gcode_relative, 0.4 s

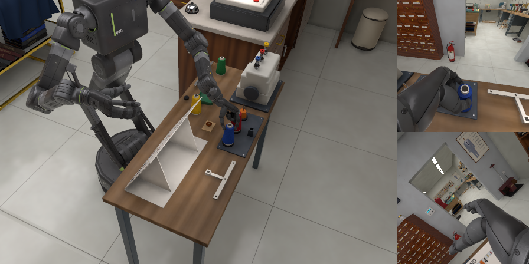R 503 -353 486, 46 88 -7, 89 -46 6, 96, tips 15 -12 123, 21 106 124, 4 106 125, -13 107 122, -28 104 102. L 634 74 111, 40 -44 -81, -75 -67 -1, 22, tips 15 -21 124, 15 -71 126, 6 -45 63, -10 -43 56, -22 -42 51. Base. Camera 1235 -917 1240, -43 55 -71, 77 64 3

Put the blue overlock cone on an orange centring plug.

T2 G91 G1 X0.1 Y-0.4 Z-0.3 A0.0 B0.0 C0.0 S27.0
T2 M100 (thumb) -1.2 12.6 2.0
T2 M100 (index) -1.3 -13.3 2.2
